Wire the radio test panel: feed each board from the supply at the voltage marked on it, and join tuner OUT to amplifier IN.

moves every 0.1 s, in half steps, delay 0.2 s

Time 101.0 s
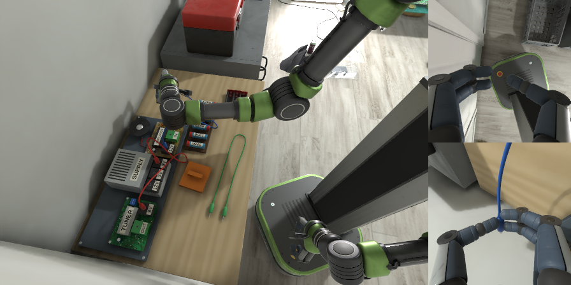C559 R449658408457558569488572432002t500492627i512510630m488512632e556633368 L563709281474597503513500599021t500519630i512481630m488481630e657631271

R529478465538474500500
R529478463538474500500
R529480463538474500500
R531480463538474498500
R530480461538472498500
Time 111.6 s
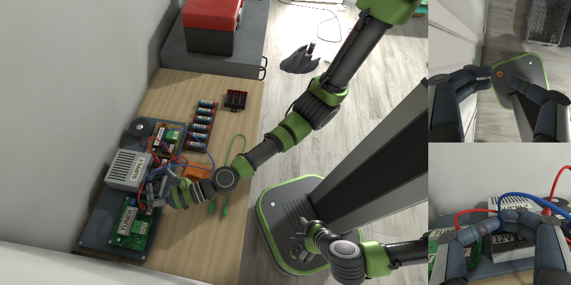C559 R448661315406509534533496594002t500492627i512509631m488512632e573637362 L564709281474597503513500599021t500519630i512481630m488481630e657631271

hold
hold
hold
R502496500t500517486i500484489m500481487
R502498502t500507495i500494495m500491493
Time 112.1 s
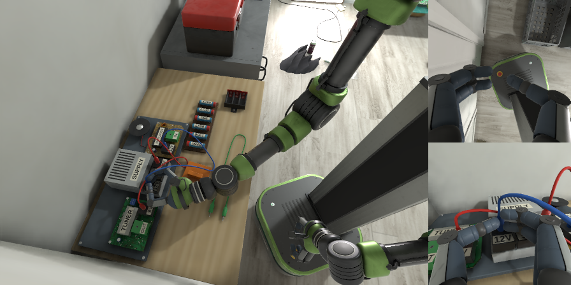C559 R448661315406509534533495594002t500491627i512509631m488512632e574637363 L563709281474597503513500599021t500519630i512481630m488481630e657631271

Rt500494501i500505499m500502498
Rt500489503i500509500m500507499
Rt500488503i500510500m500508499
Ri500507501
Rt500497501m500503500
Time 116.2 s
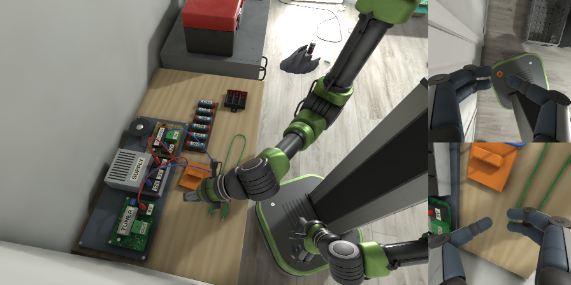C559 R491668304475597508597524509021t500480629i512519630m488518630e579637363 L563709281474597503513500599021t500519630i512481630m488481630e657631271

R516514496472526476500
R511516494472526476500
R508518497474526478500
R506518499477522481500
R504516501481518485500
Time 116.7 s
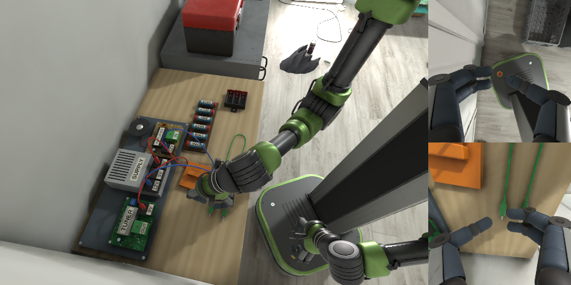C559 R495671302492599492599507488021t500480629i512519630m488518630e577637363 L563709281474597503513500599021t500519630i512481630m488481630e657631271

R504512501484514488500
R502508502491510491500
hold
R500500502498502498500
hold
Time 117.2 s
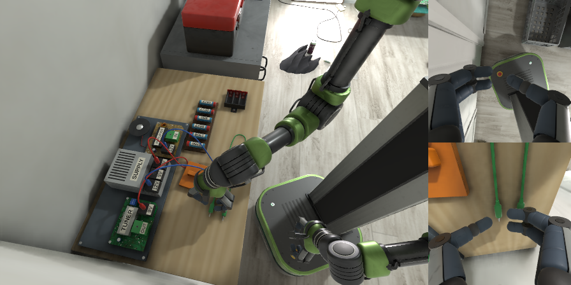C559 R496675301501598478596493474021t500480629i512519630m488518630e577637363 L563709281474597503513500599021t500519630i512481630m488481630e657631271

hold
hold
R502502500
R500506500
R500510502
R498512502
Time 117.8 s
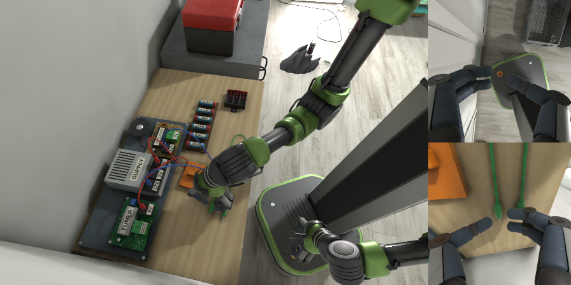C559 R495675302502597477596492474021t500480629i512519630m488518630e576637363 L563709281474597503513500599021t500519630i512481630m488481630e657631271

R498512502
R500512502502500502500
R500512502
R503514504
R503514504
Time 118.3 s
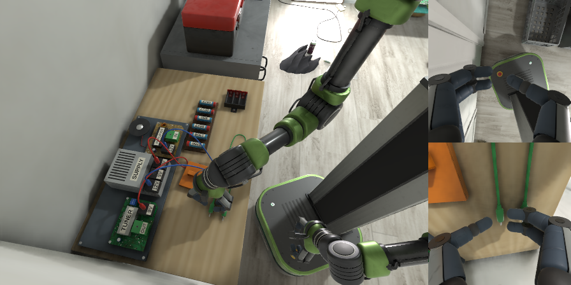C559 R495678302501598478596493474021t500480629i512519630m488518630e577637363 L563709281474597503513500599021t500519630i512481630m488481630e657631271

R503512504
R502510502
R500510502
R500508502
hold
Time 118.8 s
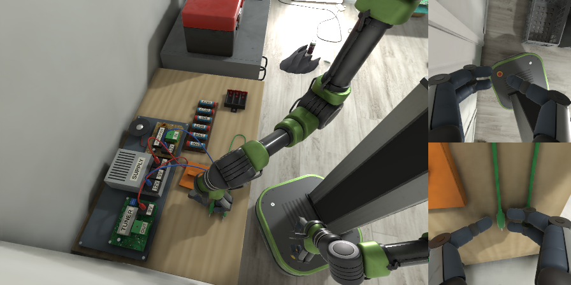C559 R495681302501598479596493473021t500480629i512519630m488518630e577637364 L563709281474597503513500599021t500519630i512481630m488481630e657631271

R502504502
Rt500499501
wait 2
R506502501t500504501i500495500m500496500
R508502501
Ri500495500m500495500
Rt500504500i500495500m500495500
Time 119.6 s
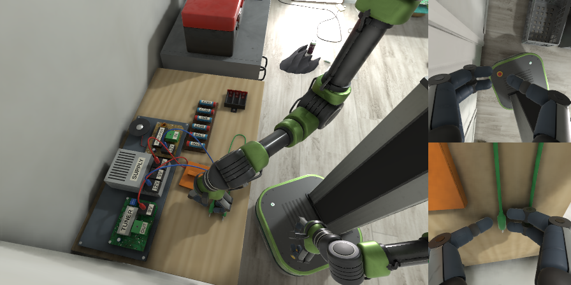C559 R495682302501598479596493473017t500483629i512517631m488517630e577637364 L563709281474597503513500599021t500519630i512481630m488481630e657631271

Rt500504500i500495500m500496500
R504502499t500504500i500495500m500495500
Rt500499501i500495500m500501500
Rt500503498i500497498m500497498
Rt500512491i500491494m500491494
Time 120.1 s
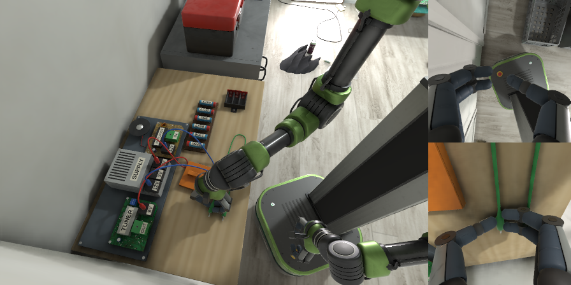C559 R496682302501598479596493474007t500488629i512511631m488512631e578637364 L563709281474597503513500599021t500519630i512481630m488481630e657631271

Rt500520484i500486490m500484490
Rt500520484i500484490m500483490
Rt500517487
Rt500514490i500486491m500485491
Rt500512493i500489493m500487493
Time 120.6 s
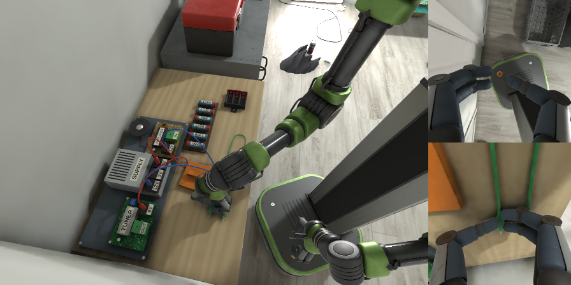C559 R496682302501598479596493474003t500491625i512510630m488512630e578637364 L563709281474597503513500599021t500519630i512481630m488481630e657631271

hold
hold
R502494502t500514491i500487492m500486491
R502486502t500512493i500489493m500487493
R500472500
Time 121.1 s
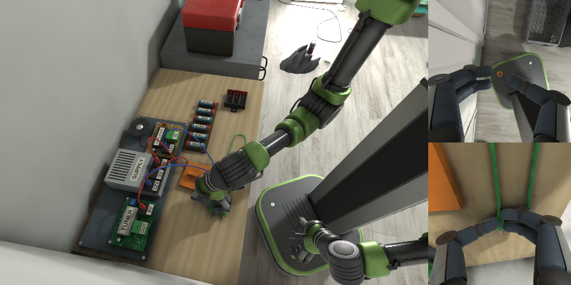C559 R496682302501598479596493474003t500491626i512510630m488511631e577637364 L563709281474597503513500599021t500519630i512481630m488481630e657631271

R500462500500498502500i500488493
R497454494507492505500
R496452486514486510500
R488444474523480517500
R482440462527476518500
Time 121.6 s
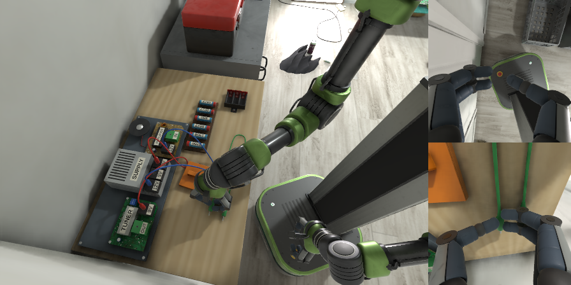C559 R496676302501598480597494475003t500491626i512510630m488511631e577637363 L563709281474597503513500599021t500519630i512481630m488481630e657631271

R474436451531474519500
R471436446531474519500
R469438442532472521500
R468442440530472522500
R467446442528472524500
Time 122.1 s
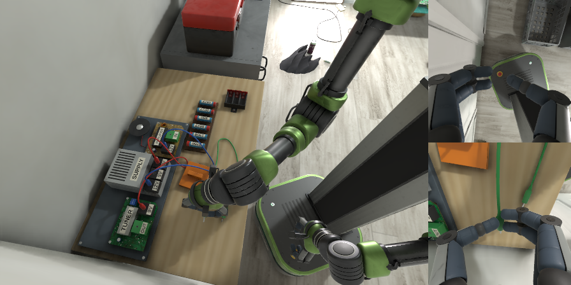C559 R491664294489599499599510493003t500491626i512510631m488511631e570635354 L563709281474597503513500599021t500519630i512481630m488481630e657631271

R466452449526472524500
R463460457526472526500
R463468467528474526500t500513491i500487492m500486491
R460476478530476526500t500515489i500485490m500484490
R458484488530478526500t500513491i500487492m500486491
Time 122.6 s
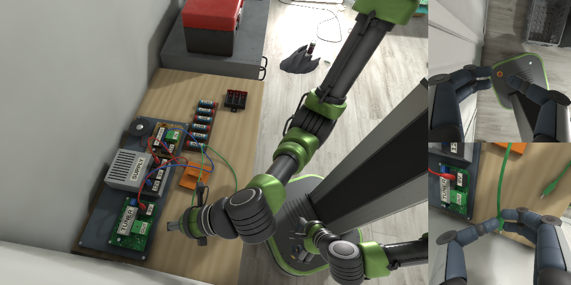C559 R481652281468593517594528520003t500491626i512510631m488511631e564630341 L563709280474597503513500599021t500519630i512481630m488481630e657631271

R453492499532480525500t500513492
R453498507534482525500
R452504516536484525500t500515489i500485490m500484490
R452508520536484525500t500513491i500487492m500486491
R453510522536484525500t500513492
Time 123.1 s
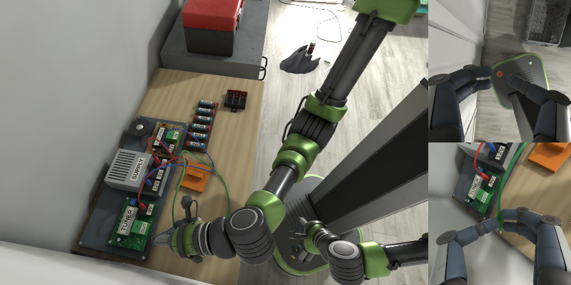C559 R472649280450581531584536540002t500491626i512510631m488511631e563629338 L563709280474597503513500599021t500519630i512481630m488481630e657631271

R453510523538486522500t500512492i500488492m500487492
R453512522540486520500
R452510520539486518500
R452512516539484518500
R451510512541484516500
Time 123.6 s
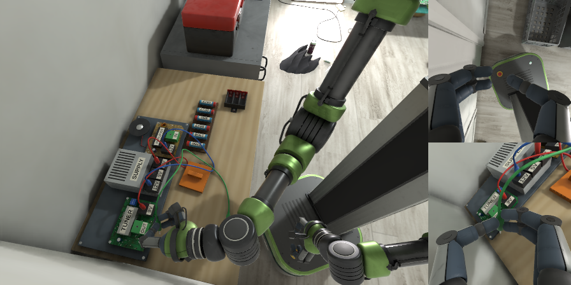C559 R461651284433559545572536560002t500491626i512510631m488511631e562629339 L563709281474597503513500599021t500519630i512481630m488481630e657631271

R451512508541486514500
R452514505542486512500
R456520503544488507500
R460524500543488505500
R467526499539490502500
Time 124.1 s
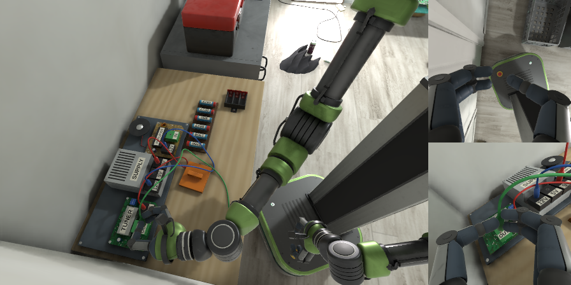C559 R449653286422536552561522576002t500491626i512510631m488511631e558627337 L563709281474597503513500599021t500519630i512481630m488481630e657631271

R475526498535492501500
R484520500528496500500
R490516502520498499500
hold
R498504502504500499500
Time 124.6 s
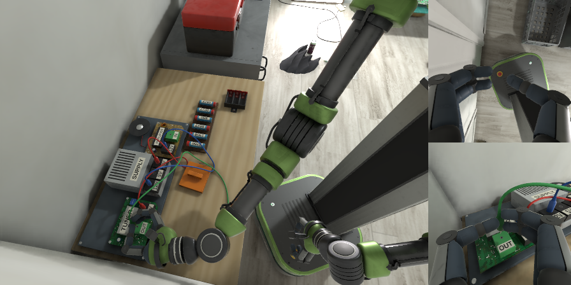C559 R442659286418517555555498583002t500491626i512510631m488511631e551621331 L563709280474597503513500599021t500519630i512481630m488481630e657631271

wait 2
R502498502
hold
R504502499502498500500
R506506499
R506510499
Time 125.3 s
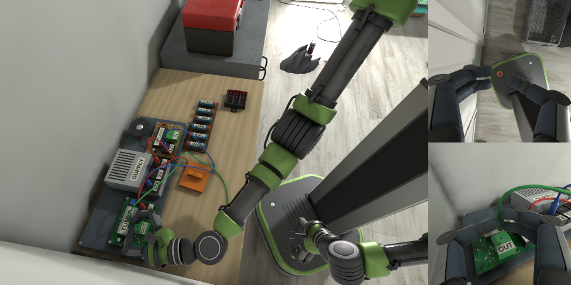C559 R441660286418516555555495583002t500491626i512510631m488511631e551621331 L563709280474597503513500599021t500519630i512481630m488481630e657631271

R506512499502500502500
R504510499
R500510502
R499508504
R497508507
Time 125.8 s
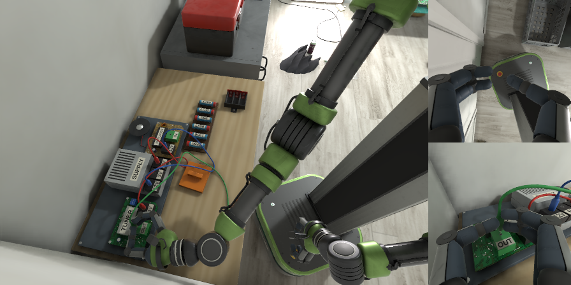C559 R442662285418514555555494583002t500491626i512510631m488511631e550620329 L563709280474597503513500599021t500519630i512481630m488481630e657631271

R497506505
R499504504
R500504502
R502504502
hold
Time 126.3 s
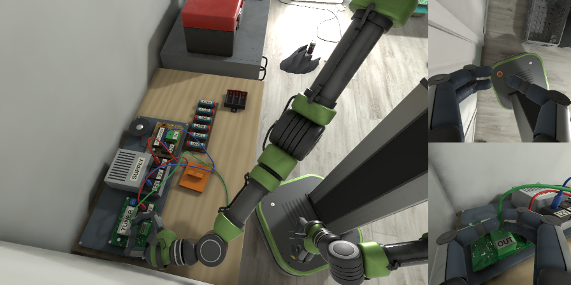C559 R441664286418514555555494583002t500491626i512510631m488511631e549619329 L563709280474597503513500599021t500519630i512481630m488481630e657631271

Rt500513492i500487492m500486492
R502502502t500515490i500486491m500485490
Rt500517488i500484490m500483489
Rt500518487i500483489m500482488
Rt500518486i500482488m500481487
R502506502t500519485
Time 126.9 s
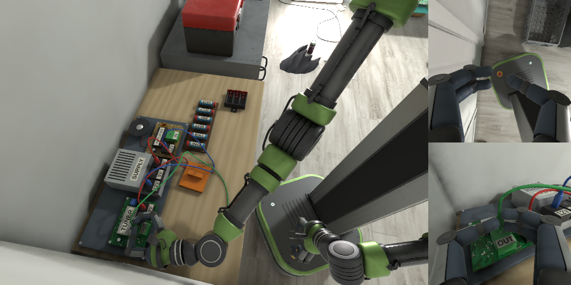C559 R441664286418514555555494583002t500491626i512510631m488512631e549618328 L563709281474597503513500599021t500519630i512481630m488481630e657631271

R502514502m500480487
R504520501
R504524501
R504522501
R505526503
R505526503
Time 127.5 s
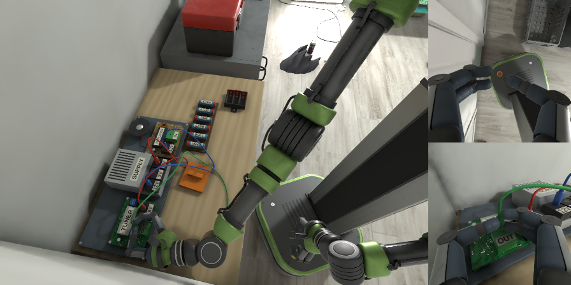C559 R441666286418514555555494583002t500492626i512510631m488512631e547617327 L563709281474597503513500599021t500519630i512481630m488481630e657631271

R504522501i500481486
R505522503
R505524503
hold
R505526503
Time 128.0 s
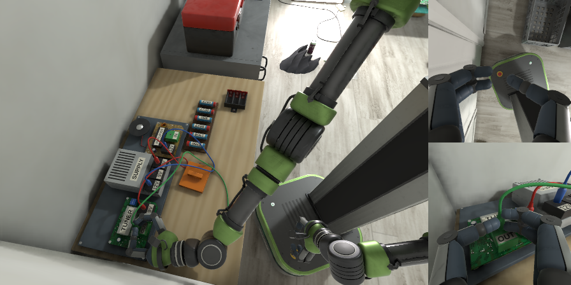C559 R441667286418513555555495583002t500492626i512511631m488512632e545614324 L564709281474597503513500599021t500519630i512481630m488481630e657631271

hold
hold
hold
R505510503
R507498503
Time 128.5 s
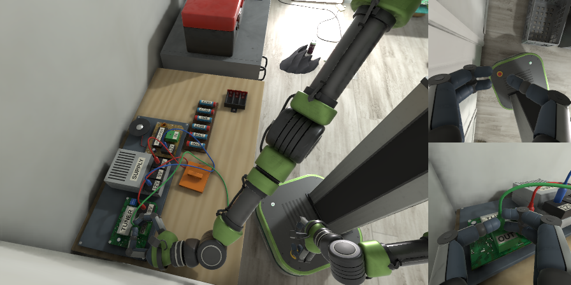C559 R441667286418513555555495583002t500492626i512511631m488513632e544613324 L564709281474597503513500599021t500519630i512481630m488481630e657631271

R507494503
hold
hold
hold
hold
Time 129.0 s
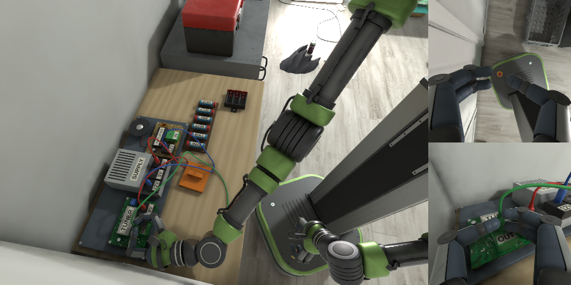C559 R441667286418515555555494583002t500492626i512511631m488512632e548617327 L563709280475597503513500599021t500519630i512481630m488481630e657631271

R504496501
R504498501t500513491i500487491m500486490
Rt500500499i500498496m500497496
Rt500490503i500507499m500506499
R502498502t500488503i500509499m500507499
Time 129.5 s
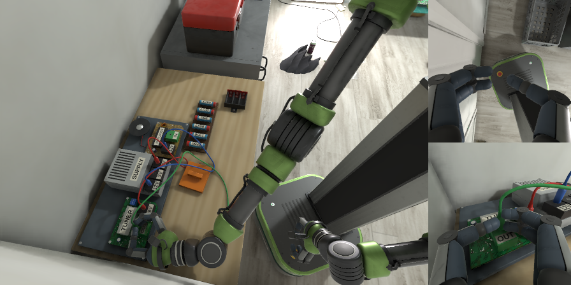C559 R441667286418514555555494583002t500492626i512511631m488512632e548617327 L563709280474597503513500599021t500519630i512481630m488481630e657631271

Rt500488503i500509500m500508500
Rt500495501i500504500m500504500
hold
Rt500501500
R508496497
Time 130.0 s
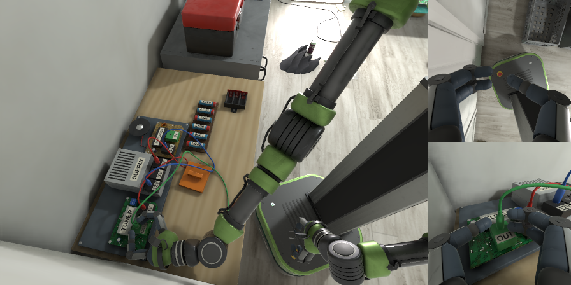C559 R442667286418514555555494583022t500479629i512519630m488519630e548617327 L563709280474597503513500599021t500519630i512481630m488481630e657631271

R519496491
R534492483
R551488476
R557482479490500500500
R553480492475504498500
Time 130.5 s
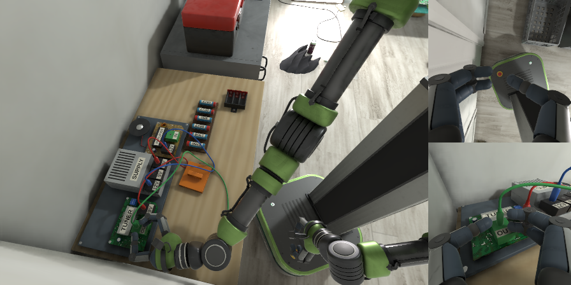C559 R445666284418514555555494583021t500480629i512519630m488519630e549618327 L563709280474597503513500599021t500519630i512481630m488481630e657631271

R543482505463508498500
R537488515459512494500
R535496519458516490500
R533502519460518488500
R533506517459520486500
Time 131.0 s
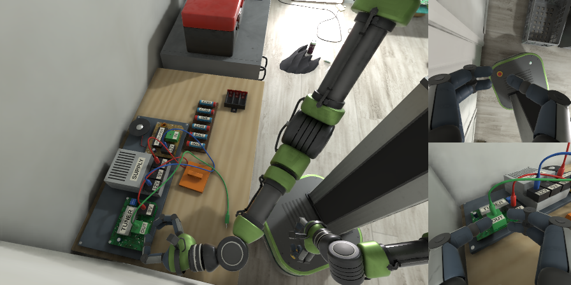C559 R455663283421528554559510580021t500480629i512519630m488519630e558625333 L563709281474597503513500599021t500519630i512481630m488481630e657631271

R535508517461520484500
R537508515461522482500
R539506514463522482500
R541504514465522481500
R541502514464522479500
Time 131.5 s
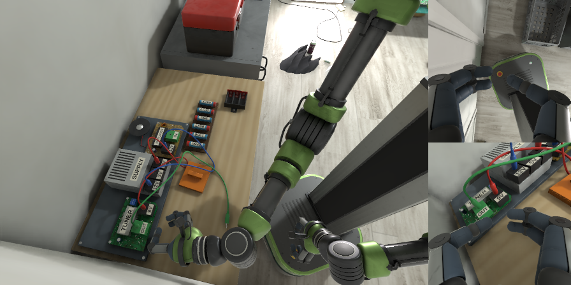C559 R464666286436556552573525563021t500480629i512519630m488519630e563629338 L563709280474597503513500599021t500519630i512481630m488481630e657631271

R541502514466522477500
R541502516466522477500
R543502516466522475500
R543502518466522475500
R541502518467520473500
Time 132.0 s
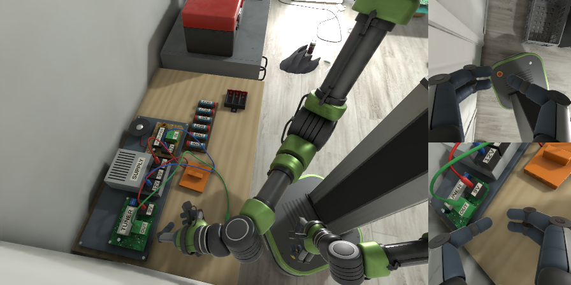C559 R472667289453576545585526545021t500480629i512519630m488519630e564630341 L563709280474597503513500599021t500519630i512481630m488481630e657631271

R539502518467520473500
R540502520467518473500
R542500520465518473500
R545500517465518473500
R549500517465518473500
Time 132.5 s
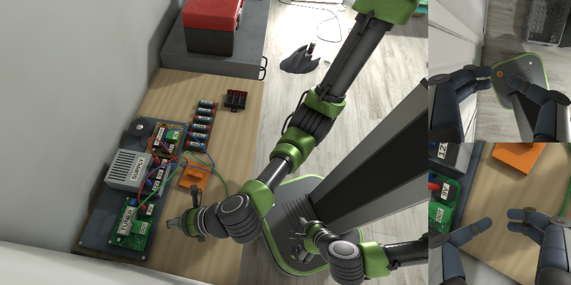C559 R481668292476593528595517526021t500480629i512519630m488519630e566632346 L563709280474597503513500599021t500519630i512481630m488481630e657631271

R555502514464518475500
R562504511464518477500
R570506505464518479500
R575510502465520481500
R571516501465522483500
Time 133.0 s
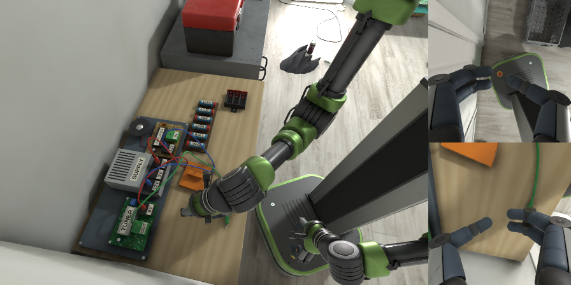C559 R494669294496600504599503510021t500480629i512519630m488519630e570635354 L563709281474597503513500599021t500519630i512481630m488481630e657631271

R561520499470524487500
R542522499478522491500
R524522500485520494500
R512518500491514497500
hold
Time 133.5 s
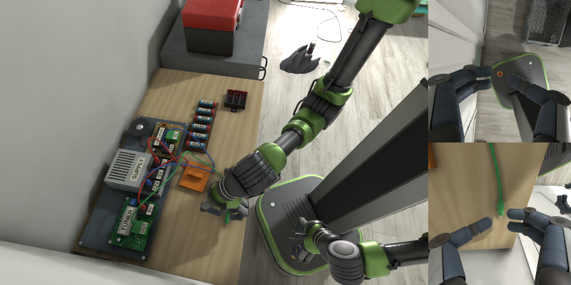C559 R507673293505598481600493494021t500480629i512519630m488519630e578637363 L563709281474597503513500599021t500519630i512481630m488481630e657631271

hold
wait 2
R500502502
R500506502
R500510502
R502512502
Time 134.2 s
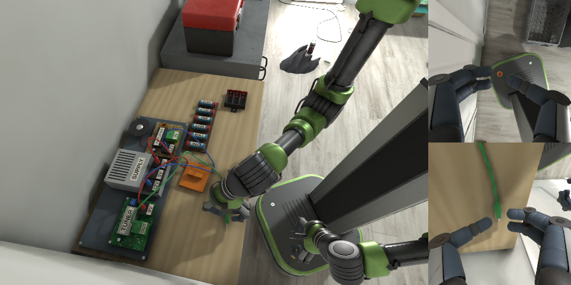C559 R507675293505597478599492489021t500480629i512519630m488519630e580638365 L563709281474597503513500599021t500519630i512481630m488481630e657631271

R502512502
R502514502
R502514502
R500514502
R500512502
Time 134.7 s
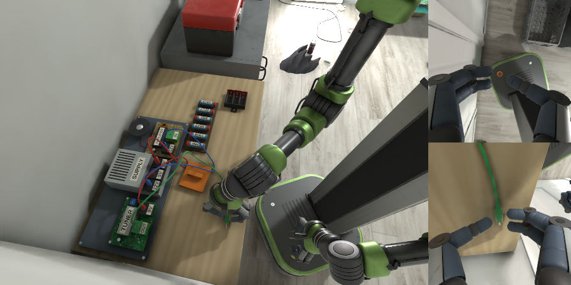C559 R507678293505597478599492489021t500480629i512519630m488519630e580638365 L563709281474597503513500599021t500519630i512481630m488481630e657631271

R501512504
R503512504
R502510502
R502508500
hold
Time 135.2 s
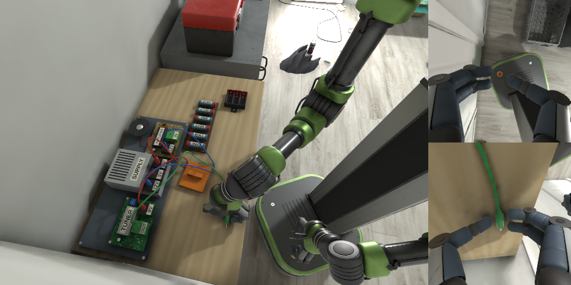C559 R507681294505597478599492489021t500480629i512519630m488519630e581638366 L563709281474597503513500599021t500519630i512481630m488481630e657631271

R502504500i500500501
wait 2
Rt500504501i500495500m500495500
hold
Ri500495500
Rt500504501i500495500m500495500
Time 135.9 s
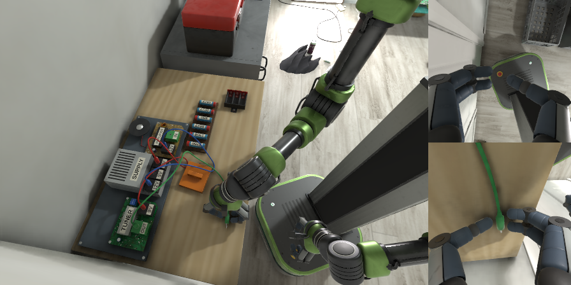C559 R507682294505597478599493489020t500481629i512518631m488518630e581638366 L563709281474597503513500599021t500519630i512481630m488481630e657631271

Rt500504501i500495500m500495500
Rt500504501i500495500m500495500
Rt500500501i500495500m500501500
Rt500504497i500497498m500496498
Rt500513491i500491494m500490494
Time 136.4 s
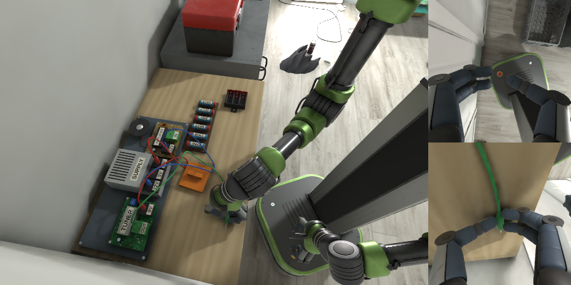C559 R507682294505597478599493489007t500488629i512511631m488512631e581638366 L563709281474597503513500599021t500519630i512481630m488481630e657631271

Rt500520484i500485490m500483490
Rt500520484i500484490m500482489
Rt500518486
Rt500517487i500483489
hold
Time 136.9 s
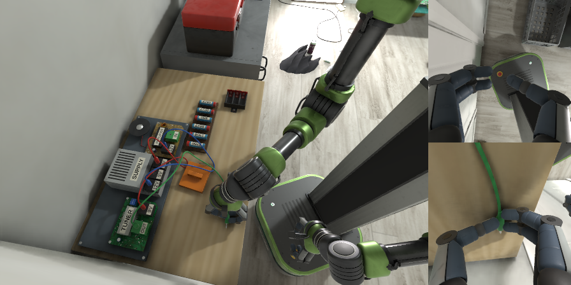C559 R507682294505597478599492489003t500491626i512510630m488512631e581638366 L563709281474597503513500599021t500519630i512481630m488481630e657631271

hold
R500494502
R500486502
R500474502t500516488i500484490m500483489
R500464502500500502500t500513492i500487492m500486492
R501460506502498510500t500512493i500488493m500487492
R498458510505492521500
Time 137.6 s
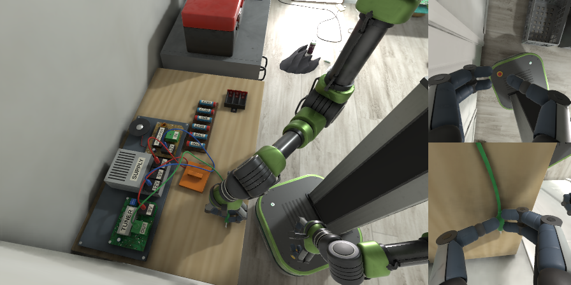C559 R507679294505598478599492489003t500491626i512510630m488512631e581638366 L563709281474597503513500599021t500519630i512481630m488481630e657631271

R495458519509488531500
R490454524510486537500
R487454530510486541500
R483454535510486541500
R480456540513488543500
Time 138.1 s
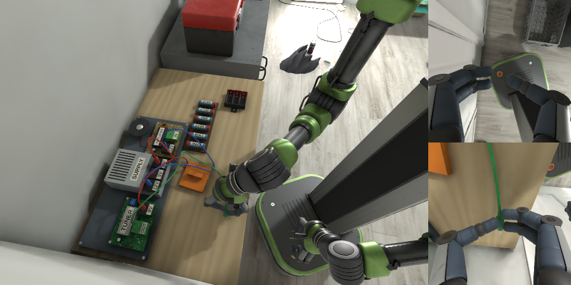C559 R505670297488598483599512496003t500491626i512510631m488512631e584638369 L563709281474597503513500599021t500519630i512481630m488481630e657631271

R478458542515486542500
R476458544515486542500
R475458546514486540500
R473460547516486540500
R471462547518484540500
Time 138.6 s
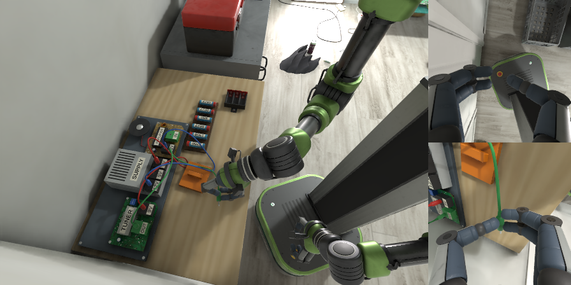C559 R500660306459591489590542509003t500491626i512510631m488512631e591638377 L563709281474597503513500599021t500519630i512481630m488481630e657631271

R471464547518484540500
R469464549518482538500
R468466552520482537500
R466466552520482537500
R464468552520482537500
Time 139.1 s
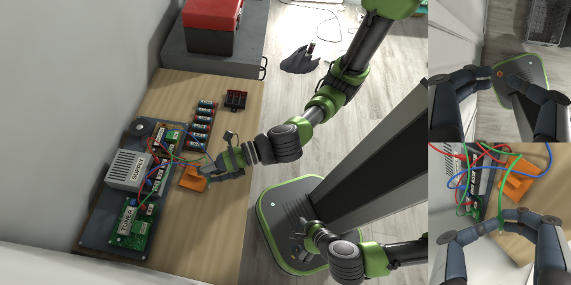C559 R492652316436576494573563526003t500491626i512510631m488512631e599637385 L563709281474597503513500599021t500519630i512481630m488481630e657631271

R462470554520482537500
R460472557522482537500
R458472557522482537500
R456476557520482537500
R454478558520484537500
